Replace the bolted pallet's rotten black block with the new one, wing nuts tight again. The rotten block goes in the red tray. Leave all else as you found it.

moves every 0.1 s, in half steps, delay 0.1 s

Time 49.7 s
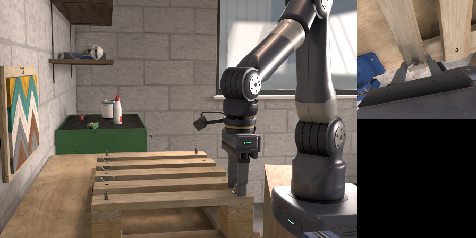C507 R533564464499600501482499598053e582455511

hold
hold
R498500502
hold
hold
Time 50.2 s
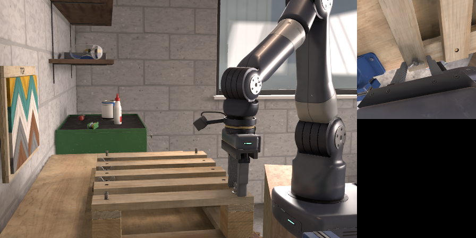C507 R532564464498600501482499598053e582455511

hold
R498500500500500500475
hold
R500498500
hold
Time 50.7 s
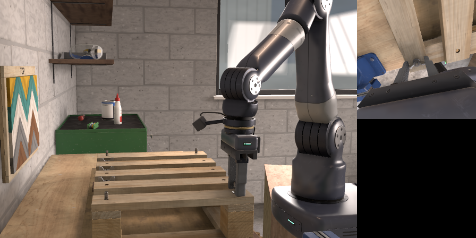C507 R532564463498600501482499598041e581455511

hold
R500498502500494500500
R500498502500462500500
R500498502500426500500
R500498502500410500500
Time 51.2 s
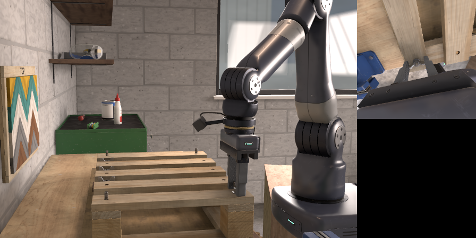C507 R532564463498600501471499596040e581455511

R500498504500414500500
R500498504502444500500
hold
hold
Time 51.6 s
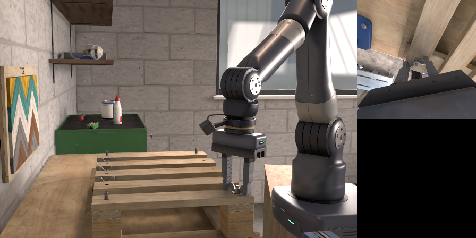C507 R532564463498600500423499564040e581455511

R500498504500500500500
hold
hold
R500498504500502500513
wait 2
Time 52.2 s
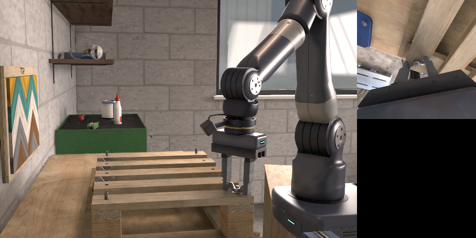C507 R532564463498600500423499564046e582455511

hold
R502500504
R511496512
R519492517
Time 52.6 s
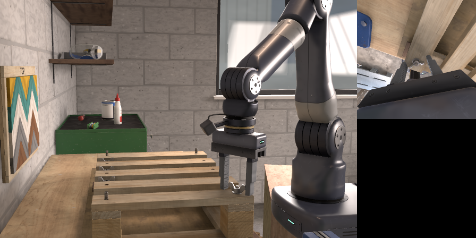C507 R532564464498600500424499564053e582455511

R522494509
R518496493
R495498470500496500500
R474498455500492500500
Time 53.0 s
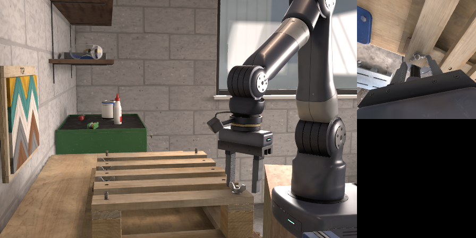C507 R536563464498600500423499564054e584454512

R484500449500490500500
R510500456500490500500
R535500472500490500500
R546498494498490500500
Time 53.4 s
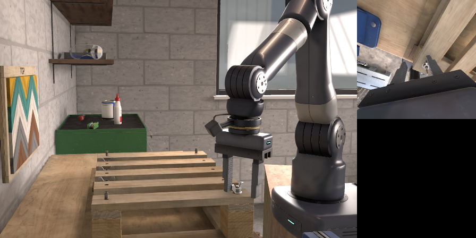C507 R534563455498600501420498559054e581456507

R549500526498490500500
R542500552500490498500
R517500559500490498500
R488498553500492500500
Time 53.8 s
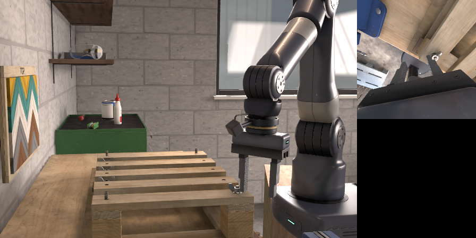C507 R543563458498600500415498553053e586454512

R467498533502492500500
R456498510502490500500
R455498478500490500500
R466498453500492500500
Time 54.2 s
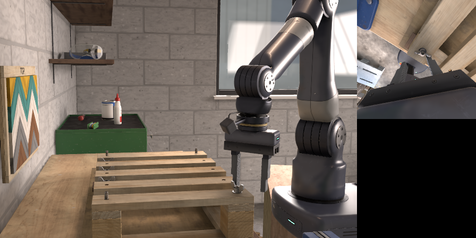C507 R538563465499600500411498546053e586453514

R492500446500490500500
R518500457500490500500
R539500480500490500500
R548500504498490500500
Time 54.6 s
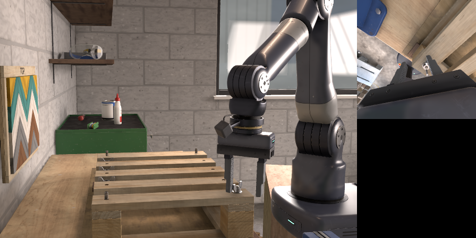C507 R536563456499600501408499540054e582455508

R544500536498490500500
R531500561500492500500
R505498562500492500500
R480498549500490500500
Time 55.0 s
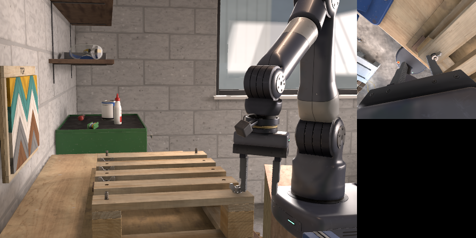C507 R544563461498600500406498533053e587453514

R461498524502490500500
R454500500502492500500
R461500470500492500500
R476500447500490500500
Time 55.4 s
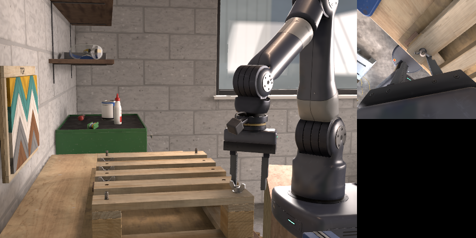C507 R538563466499600500404499526053e586453515

R504498446500490500500
R528500463500490500500
R544500492500490500500
R547500516500490500500
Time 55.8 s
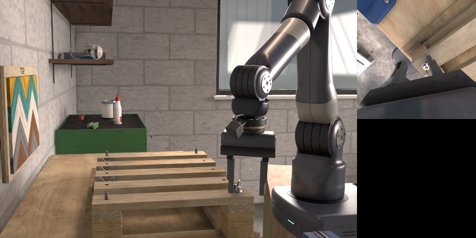C507 R538563456499600501402499519054e583455509

R536498545500492500500
R517498563500492500500
R491498560500490500500
R470498543500490500500
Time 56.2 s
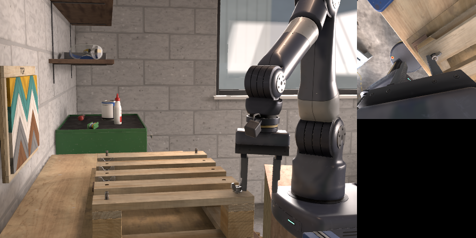C507 R544563464498600500401498512053e588453516

R457500514500492498500
R456500490502492500500
R470500461502492500500
R490500444500490500500
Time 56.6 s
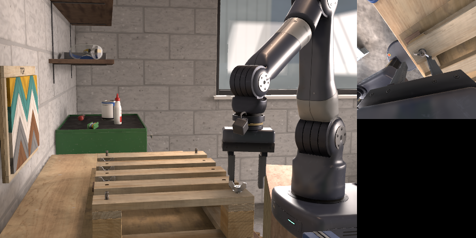C507 R536563467499600501400499504053e584454513

R514500449498490502500
R537500470500490502500
R546498500500490500500
R543498524500490498500
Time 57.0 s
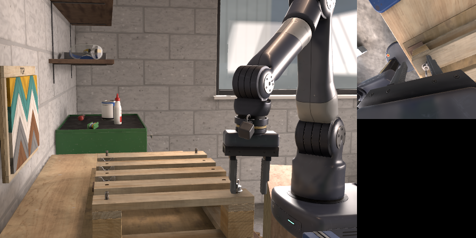C507 R539563458498600501400498498054e584454510

R526498551500490498500
R503500566500492500500
R478500559500492500500
R461498536500492500500
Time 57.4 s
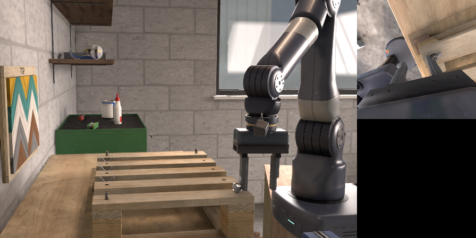C507 R544563468498600500401498490053e589452518

R454498504500490500500
R457498484500490500500
R469500479
R479500483
